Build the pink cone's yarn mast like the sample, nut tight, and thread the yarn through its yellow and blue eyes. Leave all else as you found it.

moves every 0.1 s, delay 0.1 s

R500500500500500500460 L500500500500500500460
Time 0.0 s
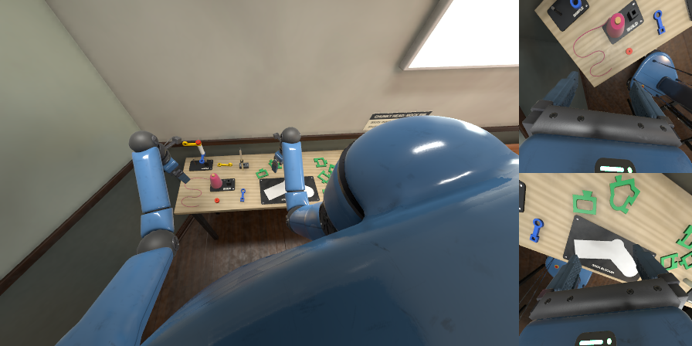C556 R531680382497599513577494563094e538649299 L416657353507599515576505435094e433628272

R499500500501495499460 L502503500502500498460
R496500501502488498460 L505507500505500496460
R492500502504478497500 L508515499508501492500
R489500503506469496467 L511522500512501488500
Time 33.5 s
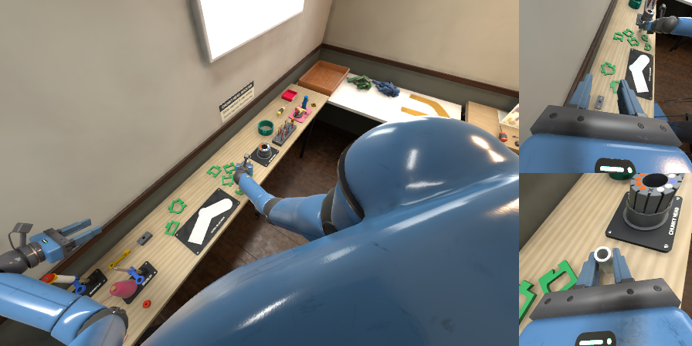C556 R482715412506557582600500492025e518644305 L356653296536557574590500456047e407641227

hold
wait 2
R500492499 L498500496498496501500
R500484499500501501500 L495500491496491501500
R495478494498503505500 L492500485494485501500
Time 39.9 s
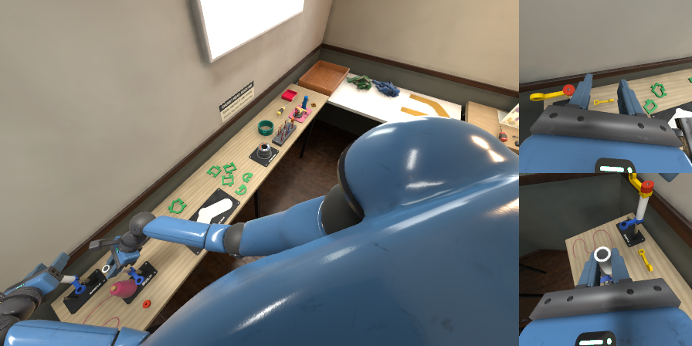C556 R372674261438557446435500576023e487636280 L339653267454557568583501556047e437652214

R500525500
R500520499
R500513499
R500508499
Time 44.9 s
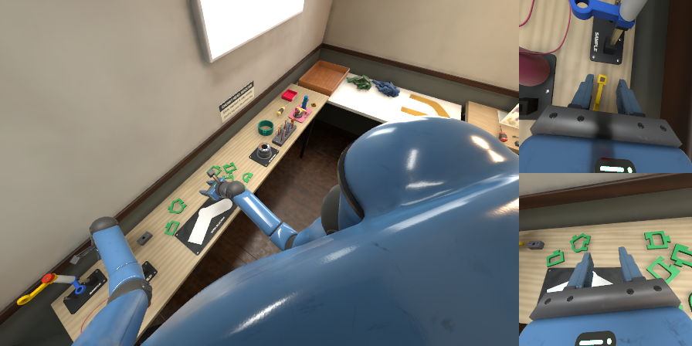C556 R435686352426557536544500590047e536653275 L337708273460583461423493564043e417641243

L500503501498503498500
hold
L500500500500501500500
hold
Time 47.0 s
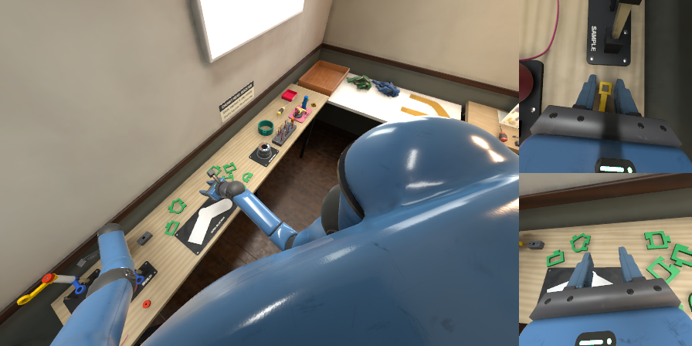C556 R435686352426557536544500590047e536653275 L333722269462582457426500567027e408634249

hold
hold
hold
L500492500
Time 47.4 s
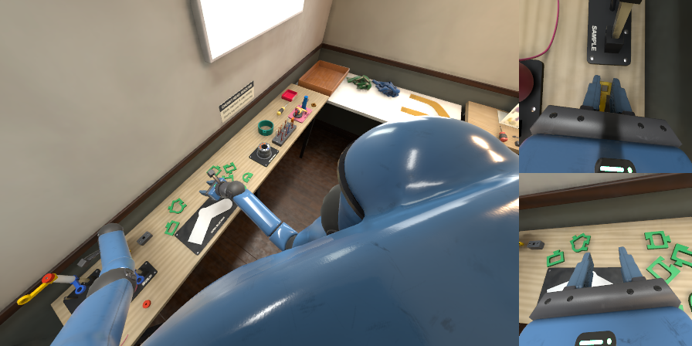C556 R435686352426557536544500590047e536653275 L334722269462582457426500567021e408634249

L500483499
L501474498
L503467495
L506462491
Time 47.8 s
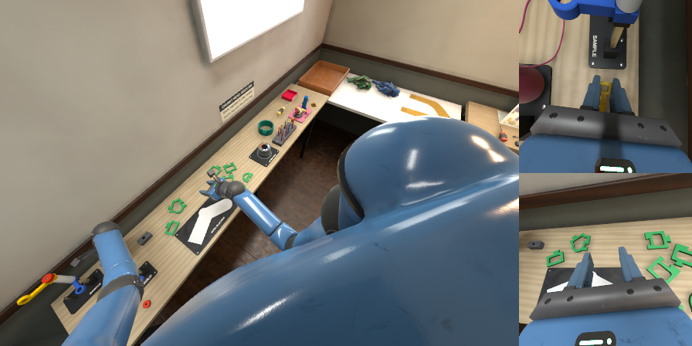C556 R435686352426557536544500590047e536653275 L334713269462582457426500567021e413638245

L508457487
L510453485
L510452484
L508458486
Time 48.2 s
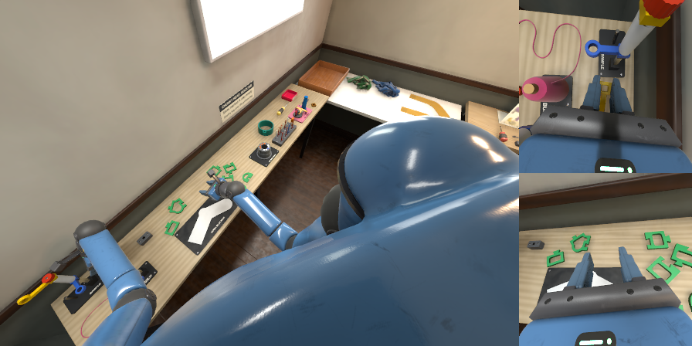C556 R435686352426557536544500590047e536653275 L338694264461582458426500567021e420644237

L507466489
L505478492
L502488496
hold
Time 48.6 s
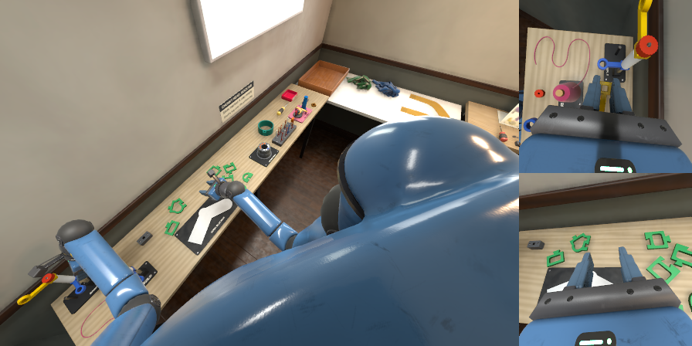C556 R435686352426557536544500590047e536653275 L341681259462582457426500567021e423646234

hold
hold
L500499500
hold
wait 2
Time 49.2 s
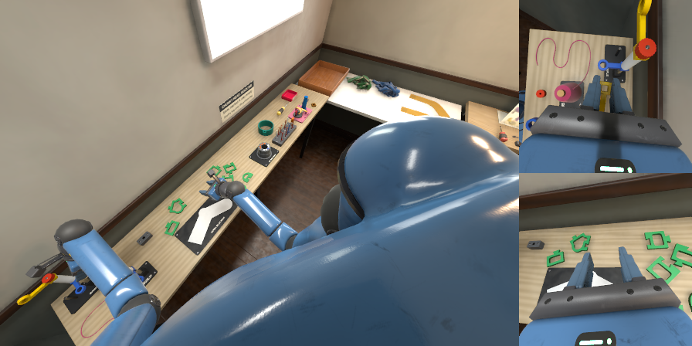C556 R435686352426557536544500590047e536653275 L341680259462582457426500567021e423646234

B498502503
B494507511
R500499499 B488514522
B481520533
B476526542
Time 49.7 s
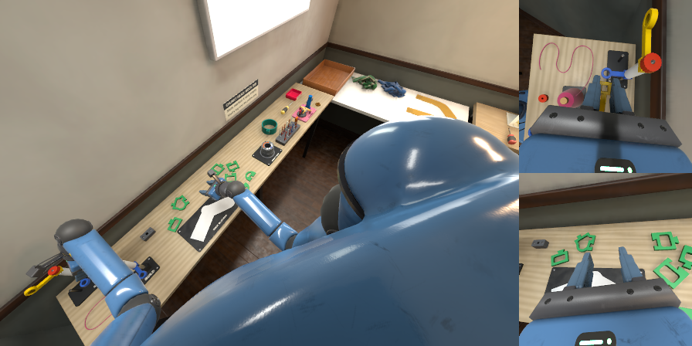C557 R435686351426557536544501590047e535653273 L340680258461581456426500567021e423646232

B472530549
B469532553
B468532554
B470531553
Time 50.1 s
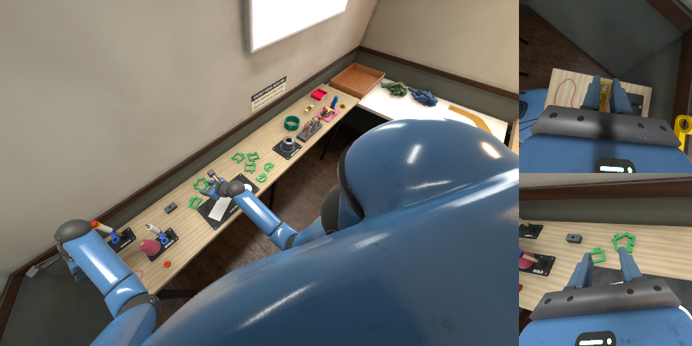C556 R436686352426557536544500590047e537653275 L341681259462582457425500567021e424646234

B472529550
B476525544
B481520535
B487514524
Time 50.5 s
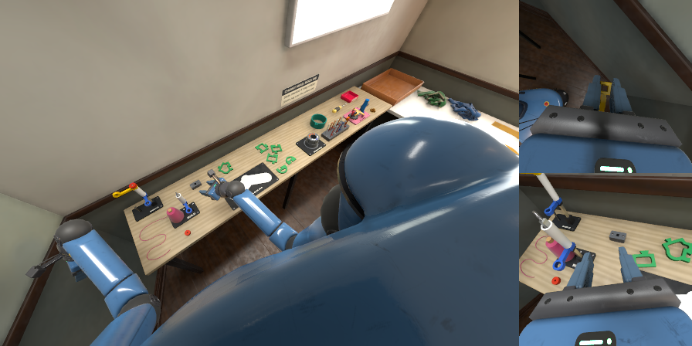C556 R435686352427557536544500590047e536653276 L341680259462582457426500567021e424646234

B493508513
hold
hold
hold
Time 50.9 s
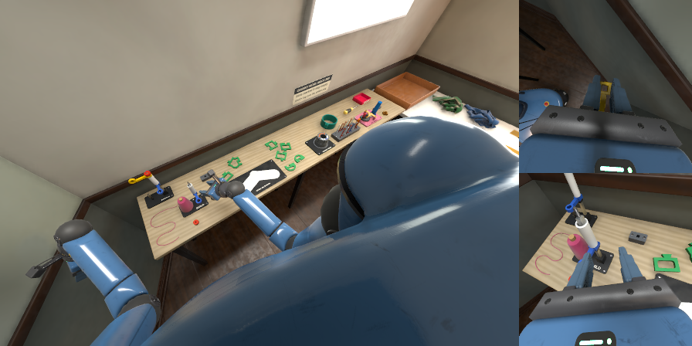C556 R435686353427557536544500590047e536653277 L341680260462582457426500567021e424646235

hold
hold
hold
L502499506504496501500 B500500500
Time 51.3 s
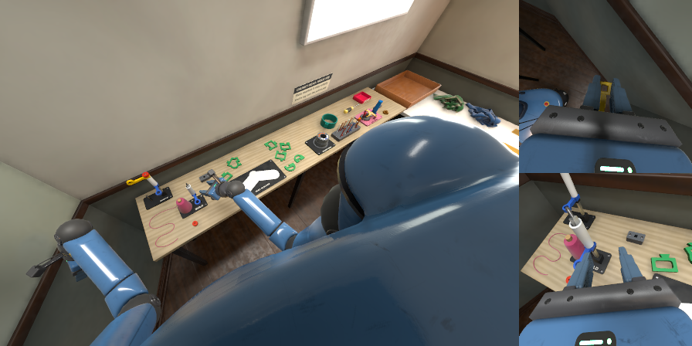C556 R435686352426557536544500590047e536653275 L341680259462582457426500567021e423646233

L506498517508491502500
L510498530512485503500
L513497539516479503500
L515497546520473502500
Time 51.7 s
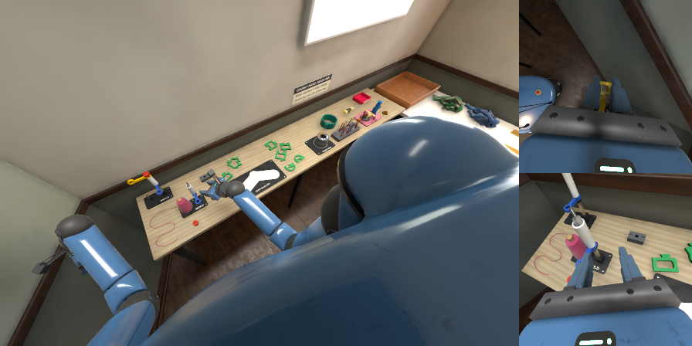C556 R435686352426557536544500590047e536653275 L343680266465585462417491556021e422645237

L515496549522470502500
L516496549521469501500
L517496550520468499500
L516495551519468498500
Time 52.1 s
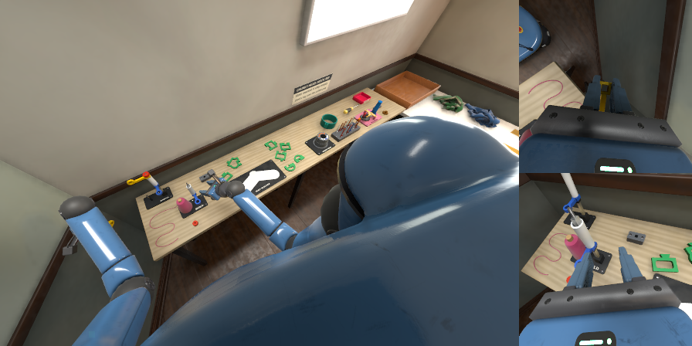C556 R435686352426557536544500590047e536653275 L350678287475594476403477510021e418640245

L516494552518467497500
L517495552517466495500
L517495551516466494500
L517494549515467492500
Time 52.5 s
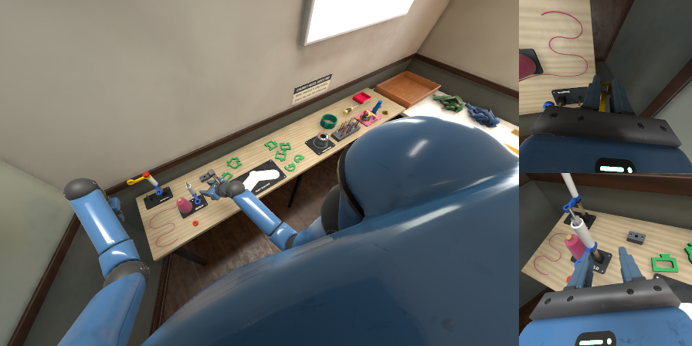C556 R435686352426557536544500590047e536653275 L357676310488599493411486457021e414634254

L518494547514467491500
L520494542512466489500
L524494537510467486500
L528493529507467484500
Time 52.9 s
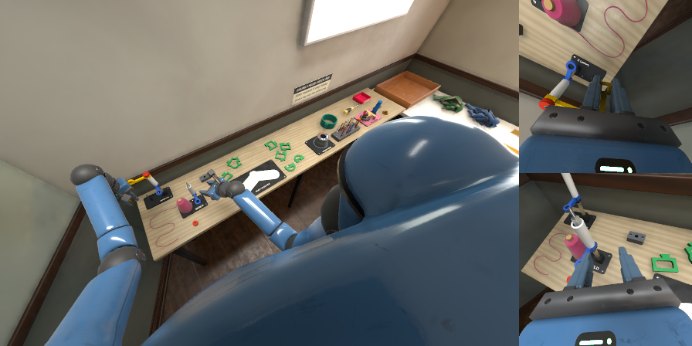C556 R435686352426557536544500590047e536653275 L365674331501600510444509418021e412628262

L531492522505468482500
L535492513503469481500
L539492506500470479500
L542492499498472477500
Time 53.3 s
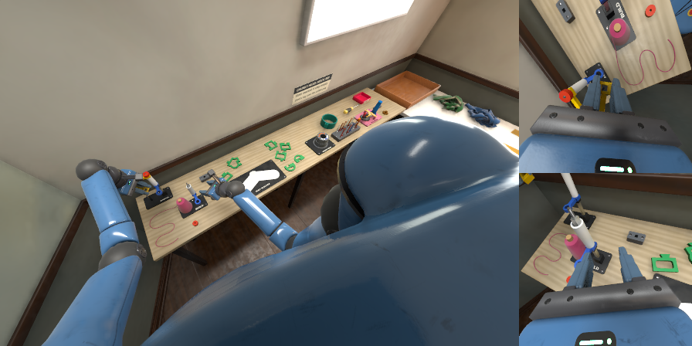C556 R435686352426557536544500590047e536653275 L379671341519596522493524403021e414627263

L543491494496473477500
L539492493494477479500
L533493493494482482500
L525495495496487486500
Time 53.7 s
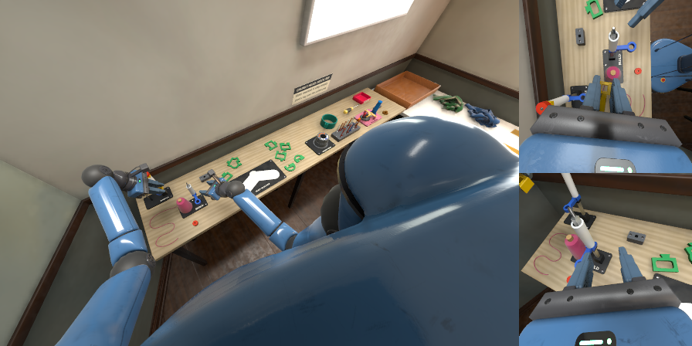C556 R435686352426557536544500590047e536653275 L397667340539587529539513409021e418633258

L517497497497491490500
L510498498498494494500
L505498499499497497500
L502499499499499499500
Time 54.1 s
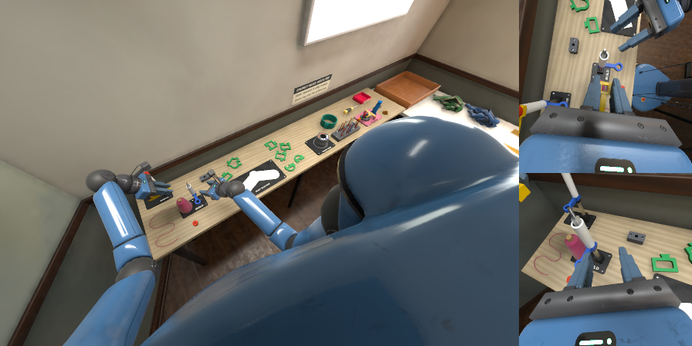C556 R435686352426557536544500590047e536653275 L405666338548582532554501416021e421636255

hold
L500500500
hold
hold
L505500505
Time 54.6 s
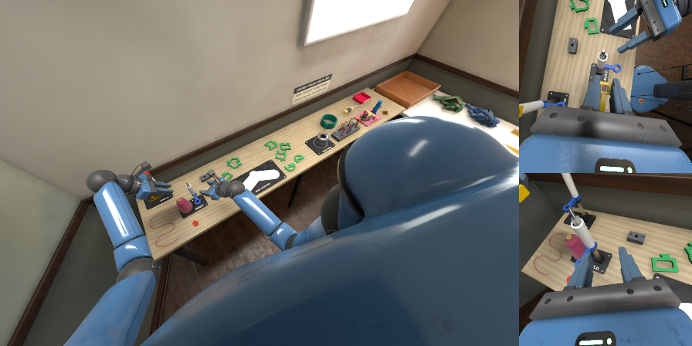C556 R435686352426557536544500590047e536653275 L406665338548582531554500416021e421636255

L511500510
L516501514
L519501517
L520501518
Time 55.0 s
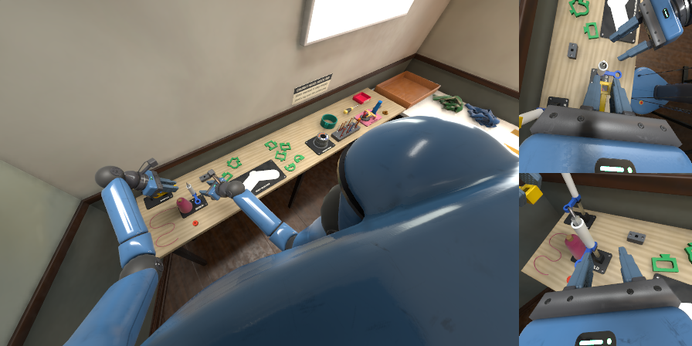C556 R435686352426557536544500590047e536653275 L411666343548582531554500416021e422636257

L520502518
L517505515
L512508511
L506510505
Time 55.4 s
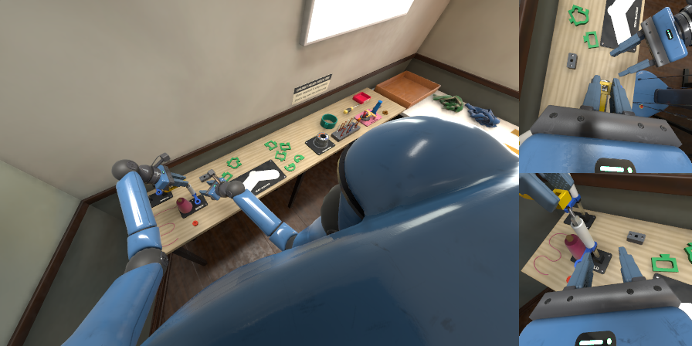C556 R435686352426557536544500590047e536653275 L419668350548582531554500416021e425634261

L501511501500500501500
L500512500
L500512499
L500510500
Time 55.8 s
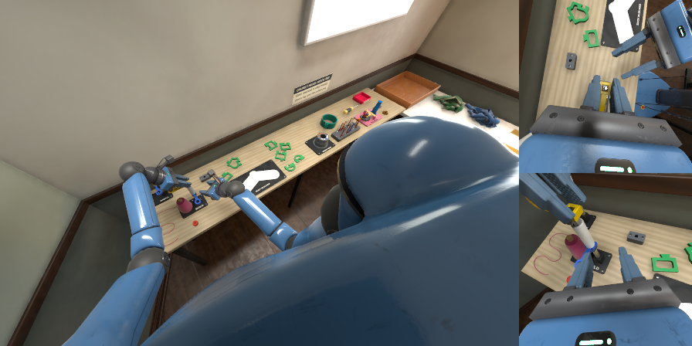C556 R435686352426557536544500590047e536653275 L420673351548582531554500416021e426634262

L500507500
L500503500
hold
hold
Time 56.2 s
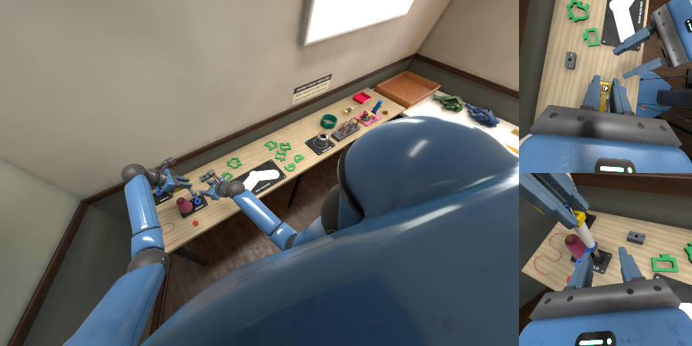C556 R435686352426557536544500590047e536653275 L420675351548582531554501416021e426635261

L500502500500500500522
hold
hold
hold
hold
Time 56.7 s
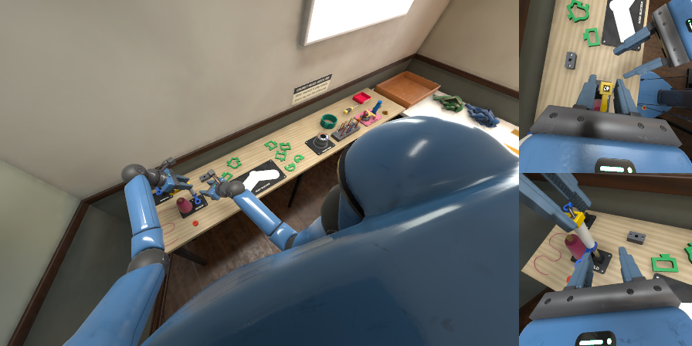C556 R435686352426557536544500590047e536653275 L420676351548582531554501416041e426635261

hold
hold
hold
hold
R507500504 L497494498
